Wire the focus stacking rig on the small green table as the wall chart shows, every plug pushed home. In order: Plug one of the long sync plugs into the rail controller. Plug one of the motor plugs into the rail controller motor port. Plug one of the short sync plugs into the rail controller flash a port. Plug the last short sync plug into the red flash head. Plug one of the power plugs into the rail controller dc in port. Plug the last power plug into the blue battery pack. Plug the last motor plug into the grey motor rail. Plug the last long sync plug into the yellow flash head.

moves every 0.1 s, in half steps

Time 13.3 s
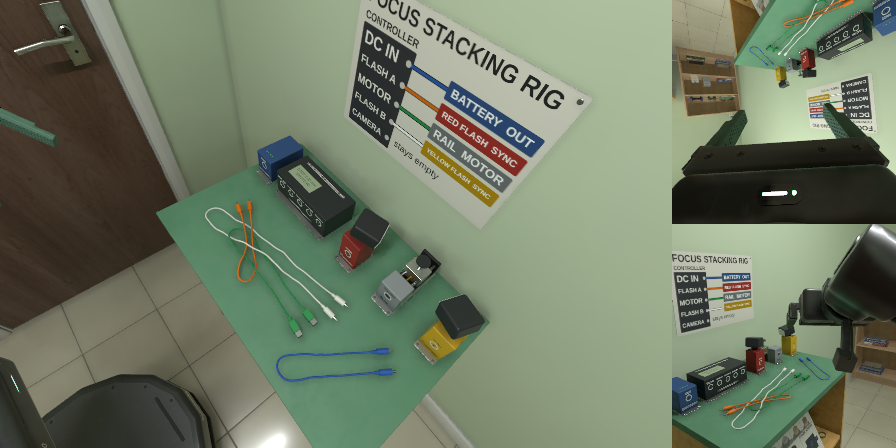C555 R401594332589544487516496599110e361502279

R501500498
B505500500
B517498500
B533497500
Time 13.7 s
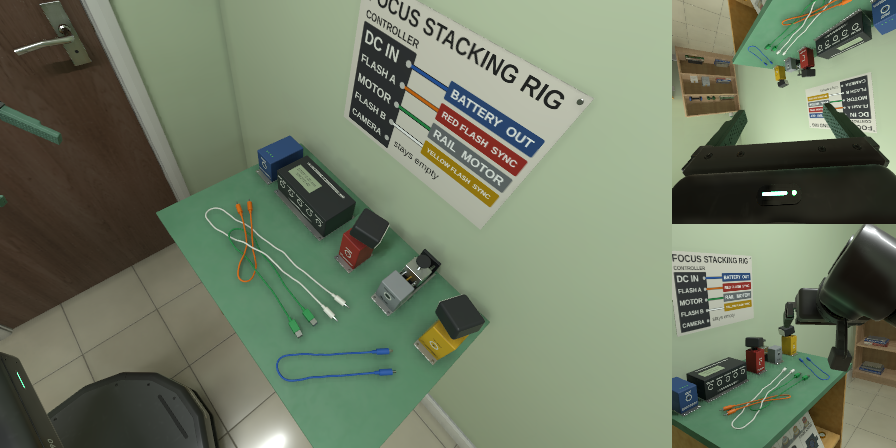C555 R403594334589544487516496599110e363502281

B546496500
B553495501
B553495501
B547496500
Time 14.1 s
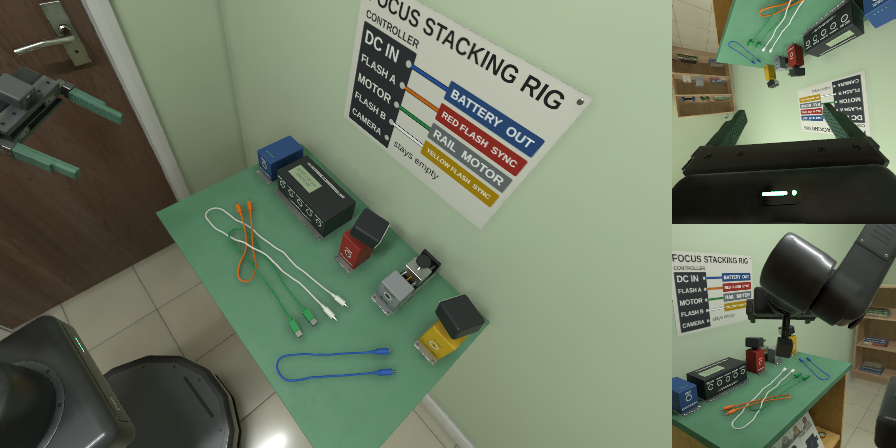C555 R421595349589544487516496599110e380502295

B535497500
B519498500
hold
hold
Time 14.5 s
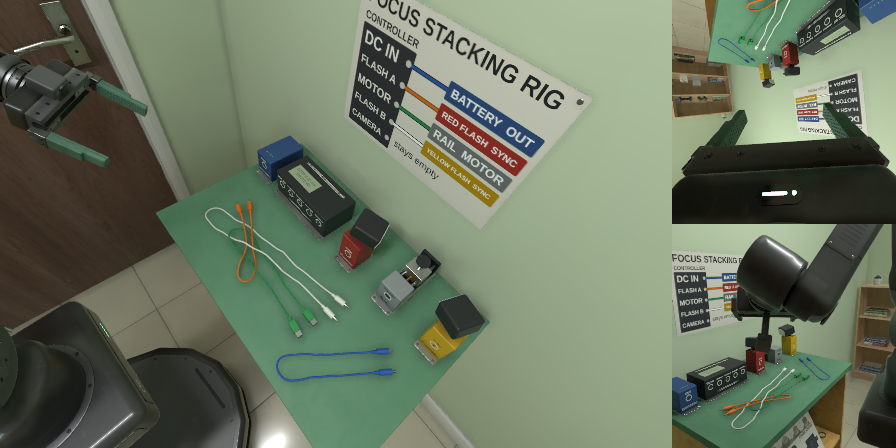C555 R426594354589544487516496599110e387502301

R499498498
hold
hold
hold
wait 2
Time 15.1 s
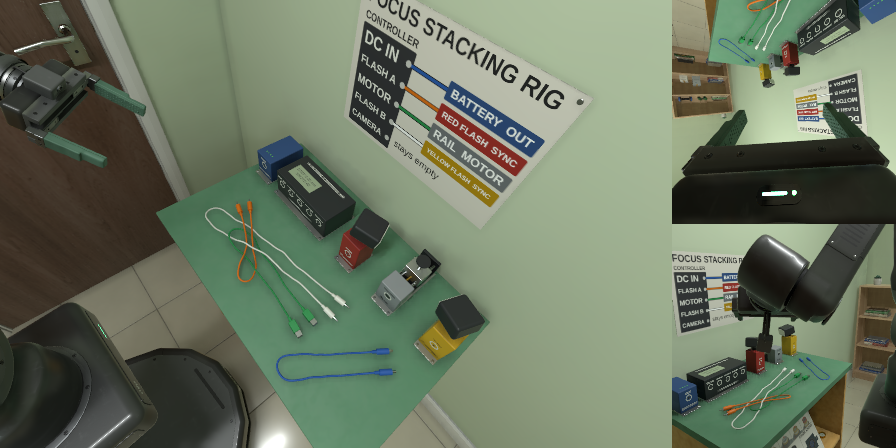C555 R426594354589544487516496599110e387502301

R503500497502502501500
R512500497505506505500
R519500495508512508500
R527500493513518511500
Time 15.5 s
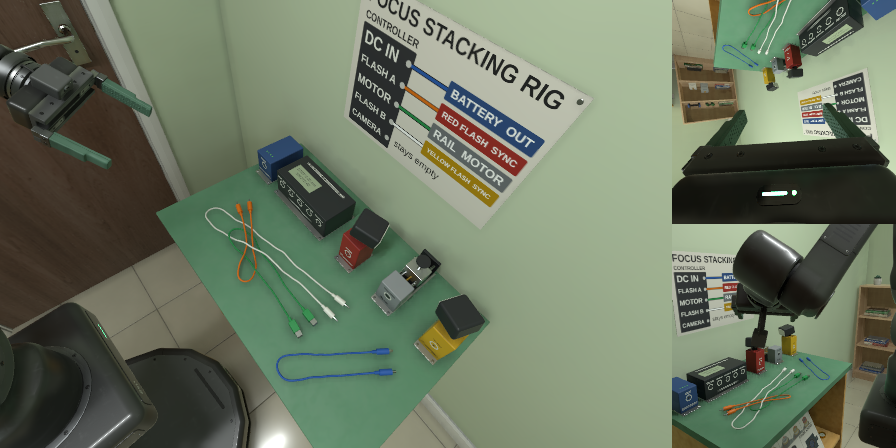C555 R429595353586548484523492597110e389501301

R535500491518524514500
R543500489523530517500
R549498489528536520500
R553496488534540520500
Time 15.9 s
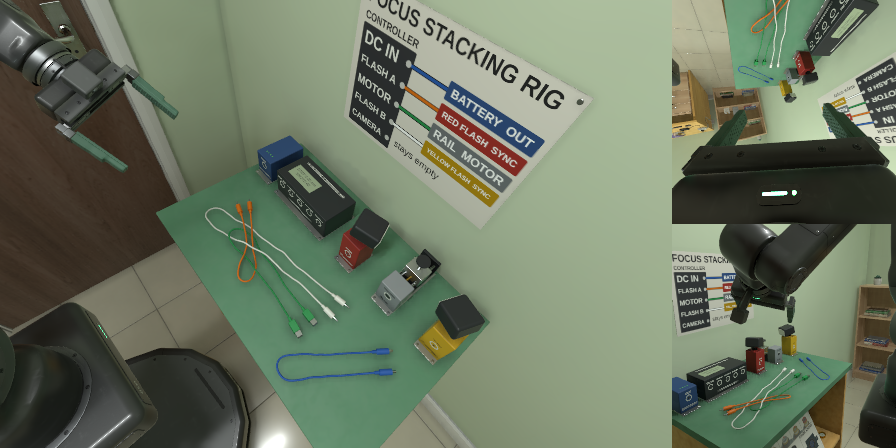C555 R438595351574563475547480586110e395499297

R557492487538544519500
R559488487540548521500
R563482490545552521500
R567478489548554519500
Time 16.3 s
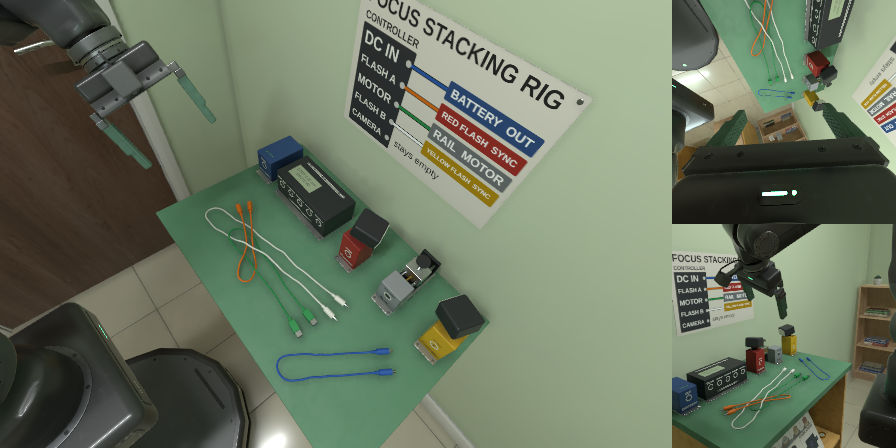C555 R449592350555579473574468559110e402497290

R571470488550556516500
R571462488552556516500
R575454487553556513500
R576448482554556511500
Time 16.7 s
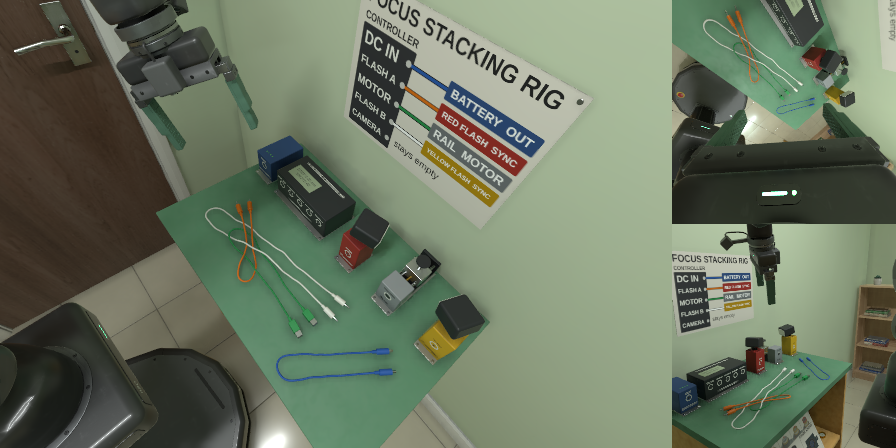C555 R467583347535593490594465503110e406495279

R576442480552556509500
R573436477549552506500
R572434475549548504500
R567432472546546503500
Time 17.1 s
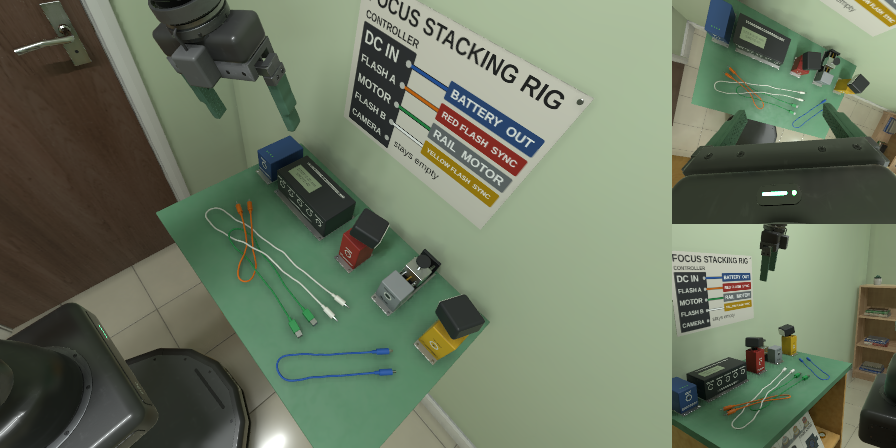C555 R483570342530594514587478456110e405494269

R562432469541542500500
R556436469537536499500
R548442471532530498500
R539448473526526497500
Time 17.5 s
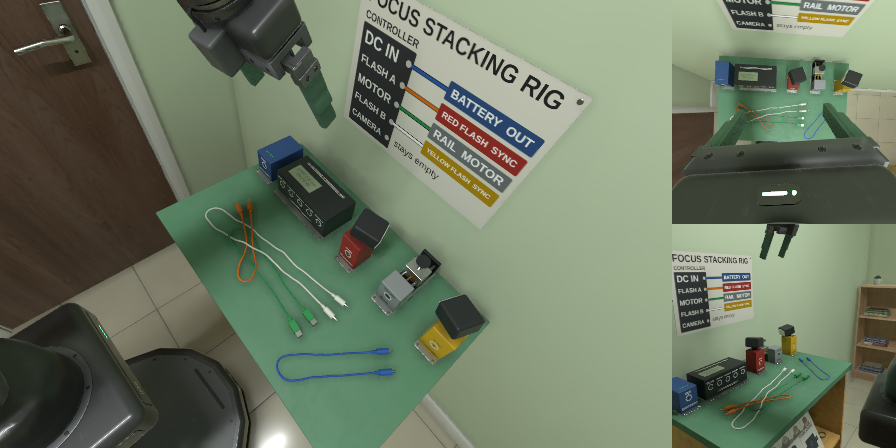C555 R493558336535589528574492433110e401494262

R529458478520520499500
R520468482516514498500
R513480488510510497500
R505492495504504499500
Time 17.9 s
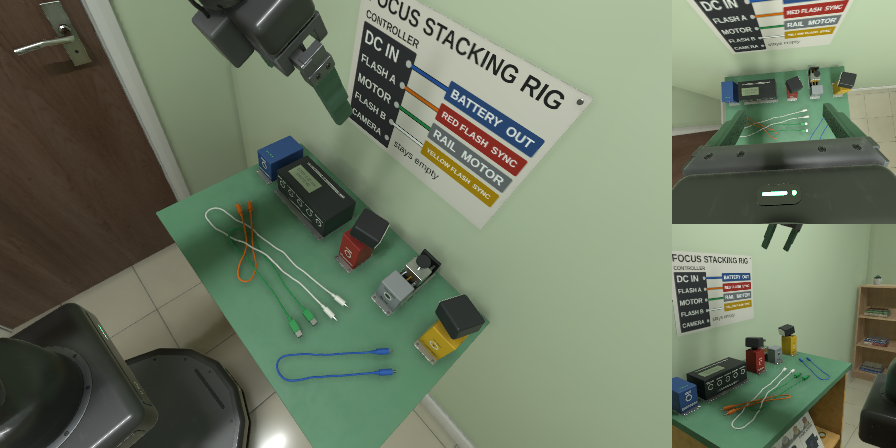C555 R498551332540585535565500424110e399494260

hold
hold
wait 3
R500504500
R500512500e500512500
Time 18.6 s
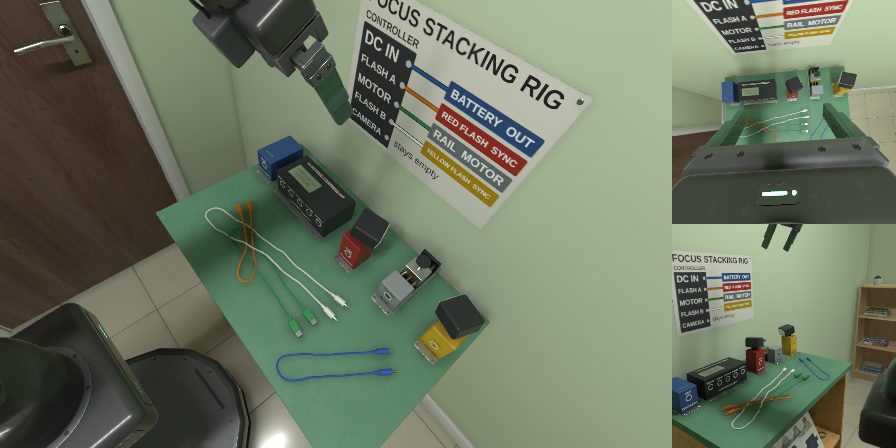C555 R498551332540585535565500424110e399494260

R500520500e500522500
R500526500e500530500
R500530500e500534500
R498538499e500540500
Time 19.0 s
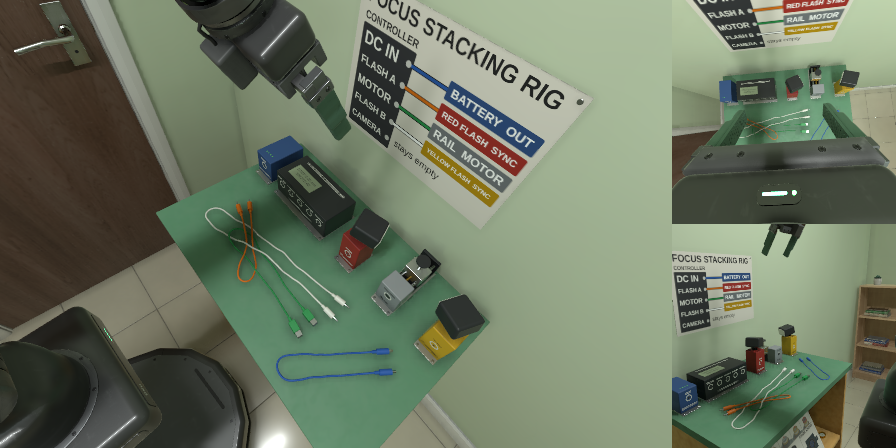C555 R499557332540585535565500424110e399500260

R498544499e500542500
R500550500e500542500
R500552500e501542502
R500546500e500542500
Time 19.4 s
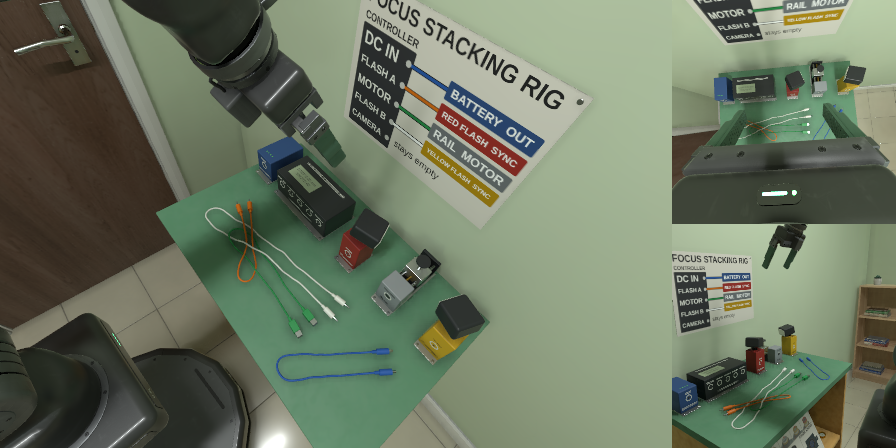C555 R498567332540585535565500424110e399509260

R500542500e500542500
R500540500e500542500
R500542500e500542500
R498538501e500542500
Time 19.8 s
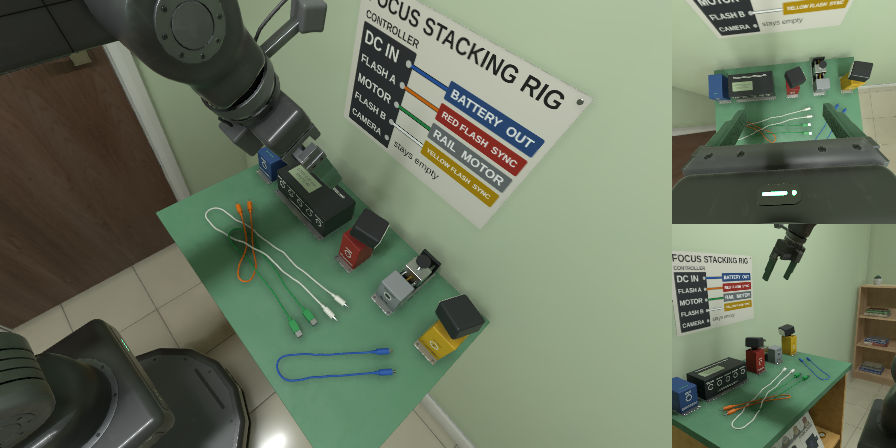C555 R499577332540585535565500424110e399518260

R498540501e500542500
R500538500e500542500
R499542498e500542500
R499542498e500542500
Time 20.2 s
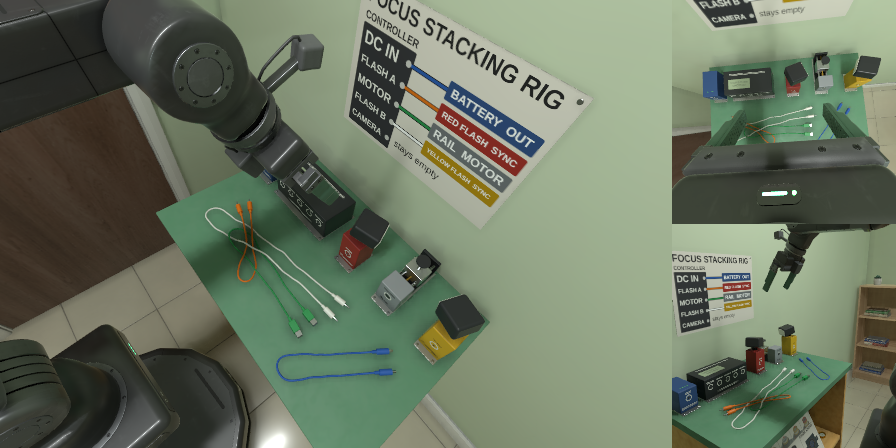C555 R499584332540585535565500424110e399527260

R500544500e500542500
R500540500e500542500
R498540501e500542500
R498538501e500542500
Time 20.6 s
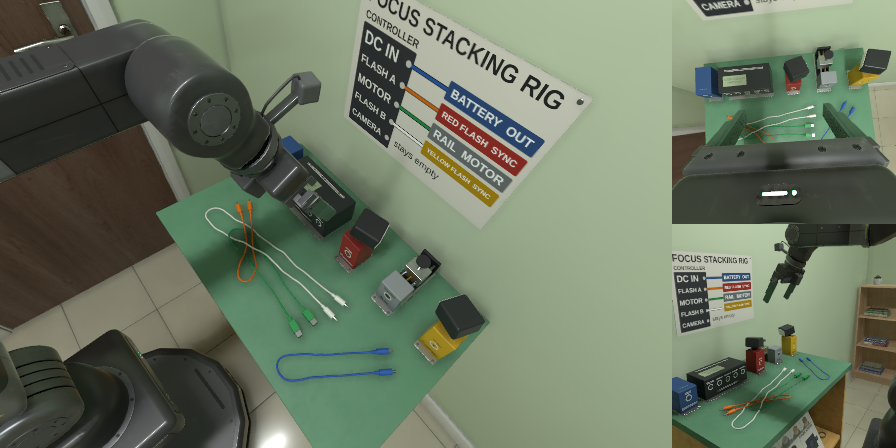C555 R498594332540585535565500424110e399536260

R500542500e500542500
R500542500e500542500
R500540500e500542500
R500540500e500542500
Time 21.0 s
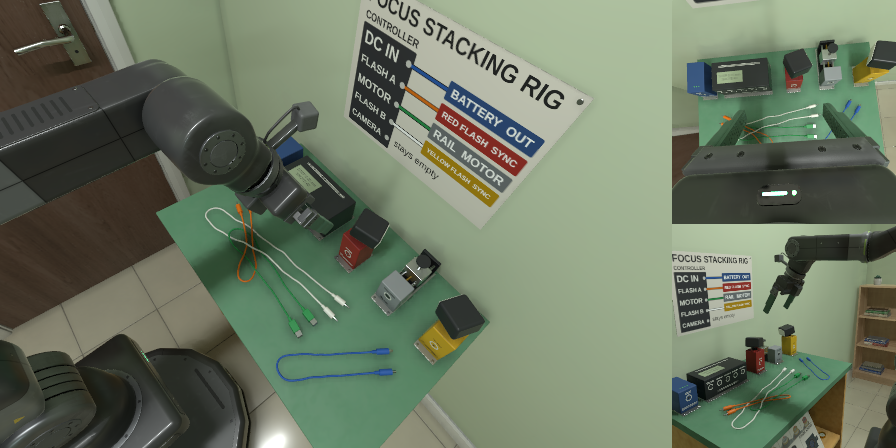C555 R498603332540585535565500424110e399545260

R499540498e500542500
R499542498e500542500
R498544501e500542500
R498544501e500542500
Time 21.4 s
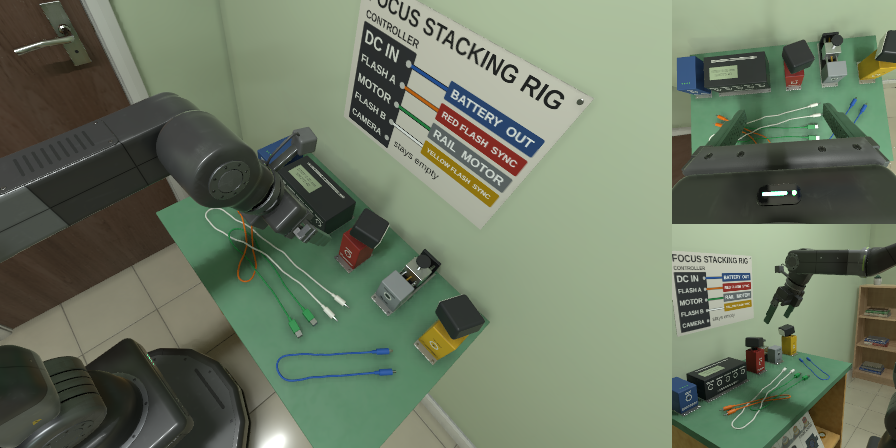C555 R498613332540585535565500424110e399554260

R500542500e500542500
R500540500e500542500
R500538500e500542500
R500540500e500542500
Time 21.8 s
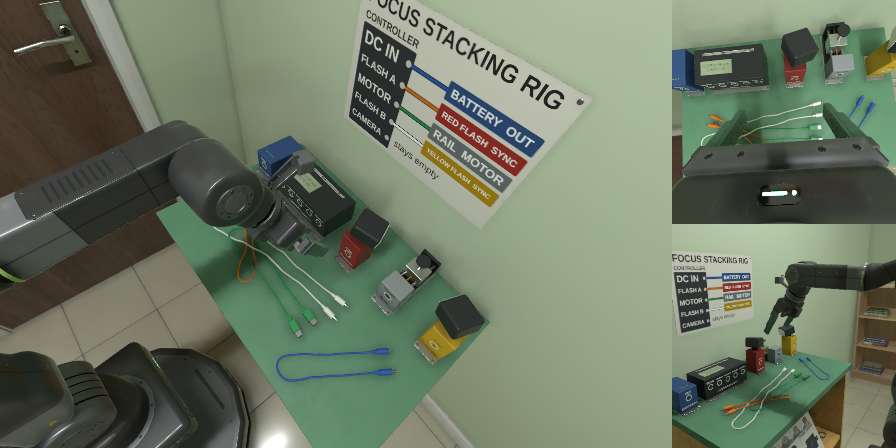C555 R498620332540585535565500424110e399563260

R500542500e500542500
R500542500e500542500
R498542499e500542500
R498542499e500542500
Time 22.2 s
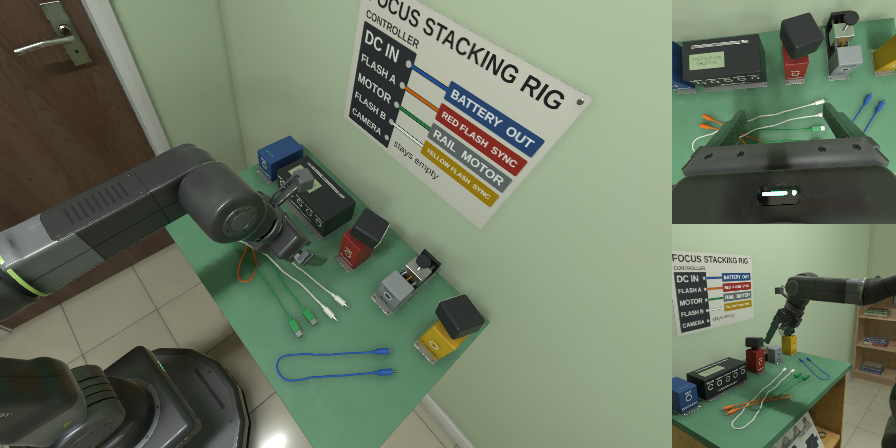C555 R498631332540585535565500424110e399572260

R500538500e500542500
R500532500e500542500
R500526500e500538500
R500520500e500526500
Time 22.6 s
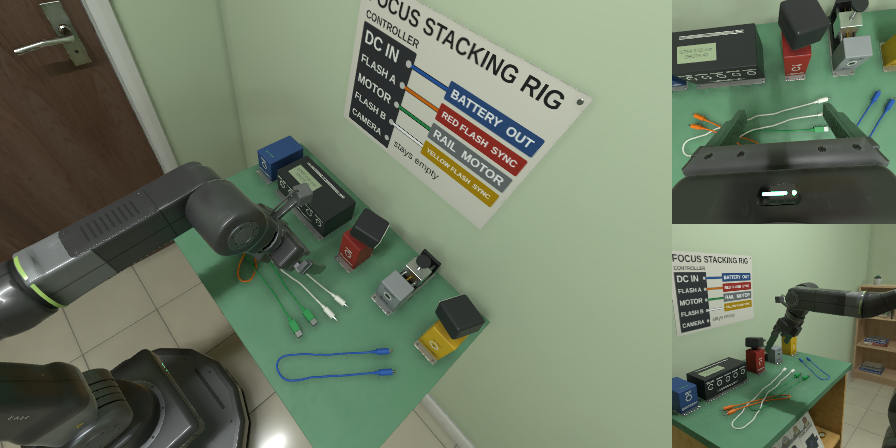C555 R498637332540585535565500424110e399581260

R500512500e500514500
hold
hold
R500502500500502500460
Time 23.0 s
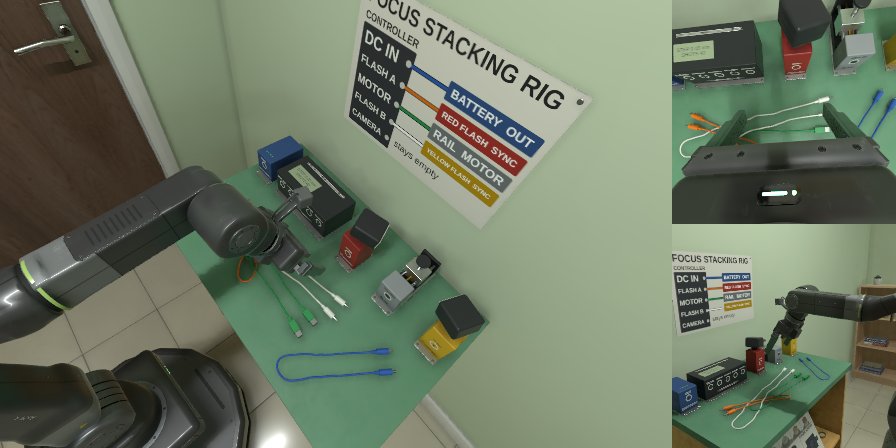C555 R499639332540585535565500424110e399583260

R501504498500508500460
R505504497501516498460
R511506493503524495500
R516512490503530495500
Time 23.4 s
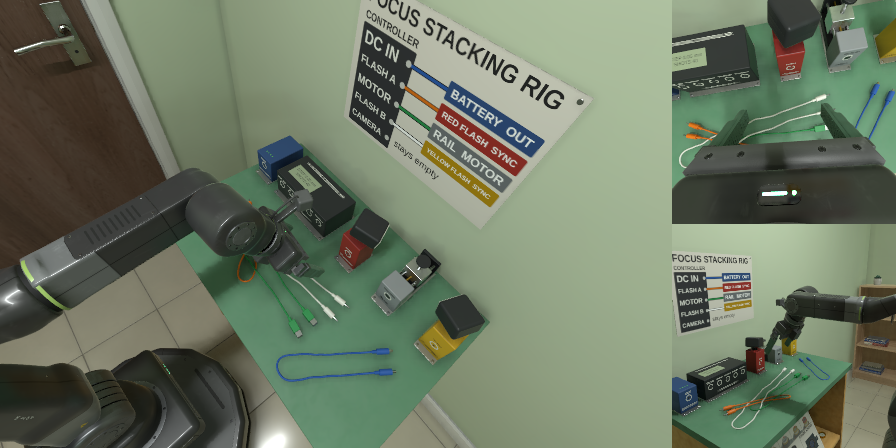C555 R500640331545584531557500418093e399582260

R518516489503534495460
R518518491502536493460
R518520489502538493472
R520520489502538493500
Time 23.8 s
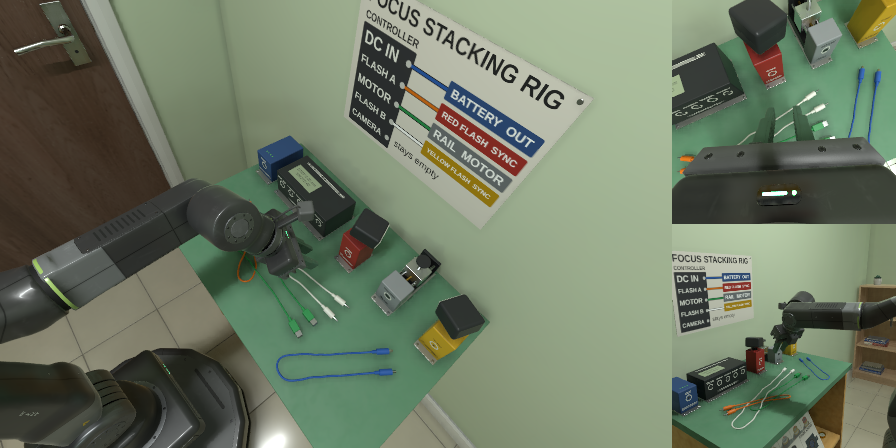C555 R503643329554582521536500407025e401582262

R520522489502538493500
R520524489502536493500
R520524489500536494500
R520524489500538492500
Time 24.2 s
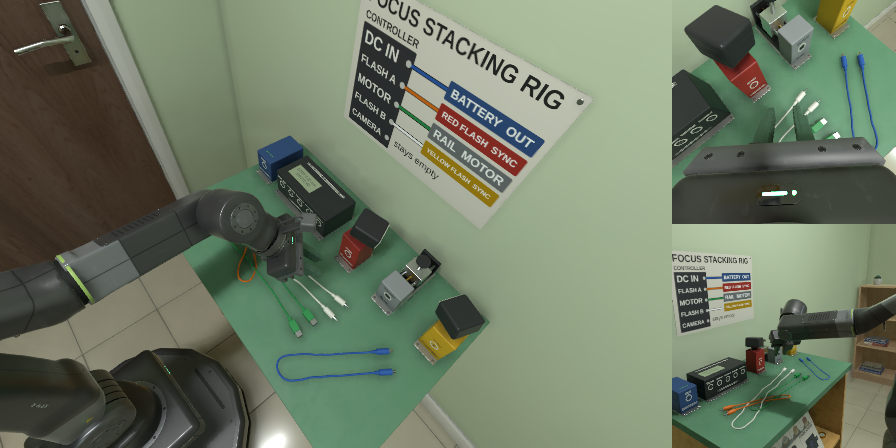C555 R508649327562578504506500400025e405582266

R520526489500538492500
R519524487498536494500
R521522486498536494500
R522522488498538492500
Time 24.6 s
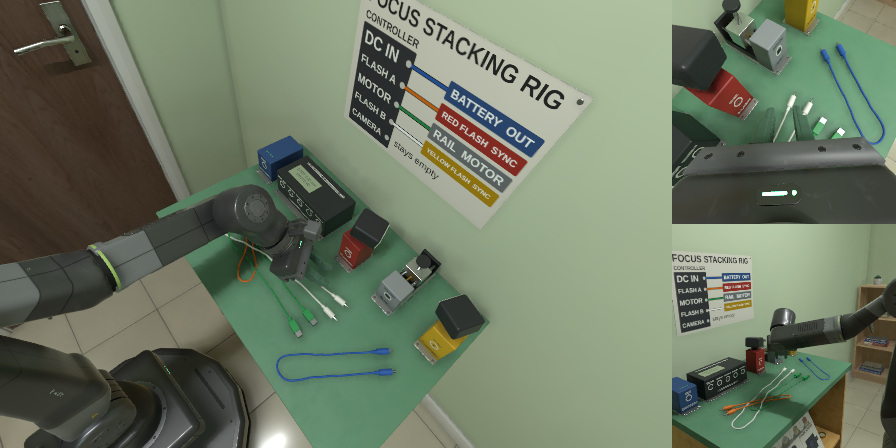C555 R513654324564575486478500402025e411583274

R520522489498538492500
R520522489498536494500
R520518489498532494500
R516514490497528495500
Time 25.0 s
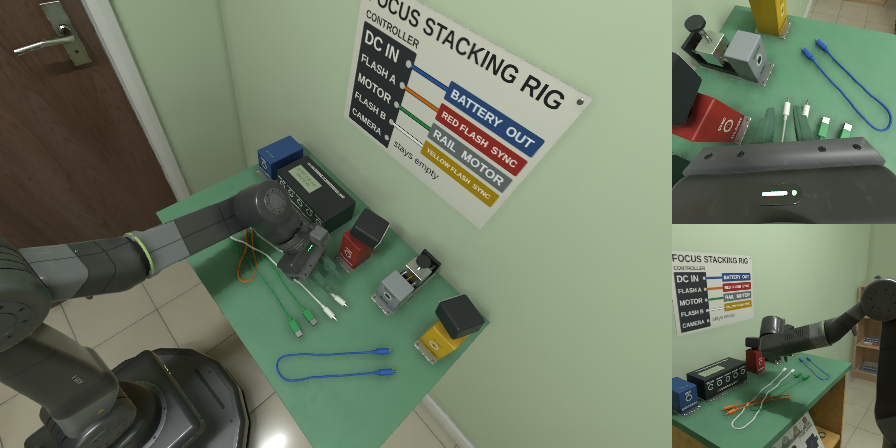C555 R517658322562573470456500410025e418585283

R512510491497524497500
R511506493498518499500
R507504494499512498500
R503502497499506498500
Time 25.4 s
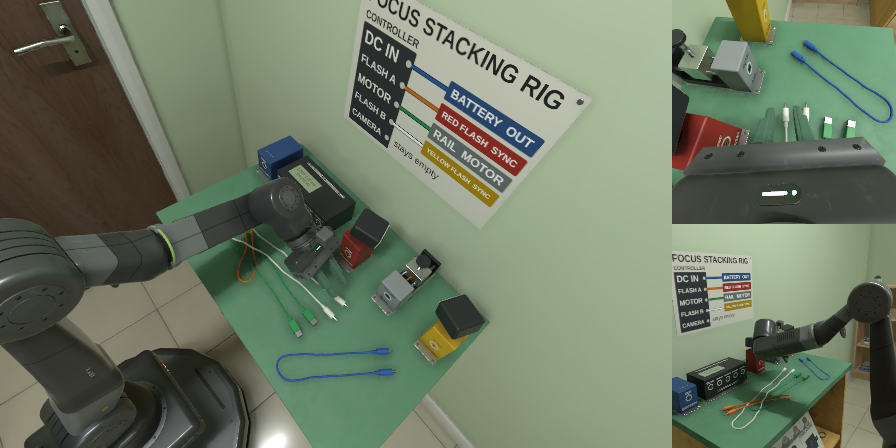C555 R520661320557570458441500419025e423587288

R501500498
hold
hold
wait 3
R498498499
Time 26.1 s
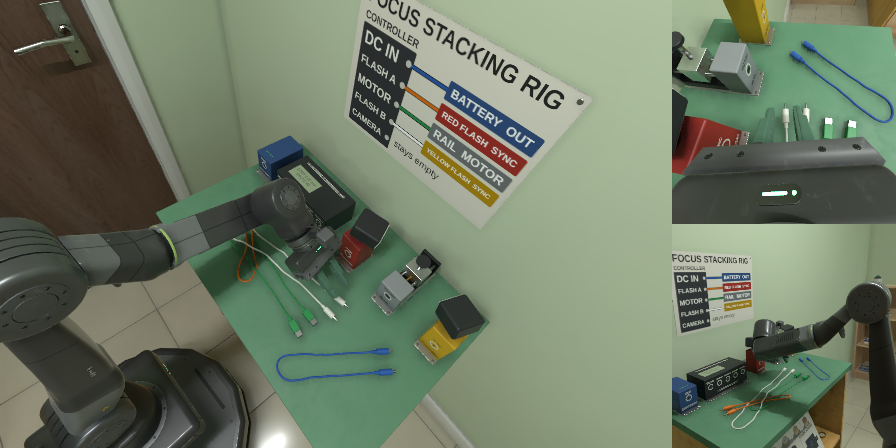C555 R520661320557570458441500420025e423587288

hold
hold
hold
R503510495500502500500
R508522492500504500500
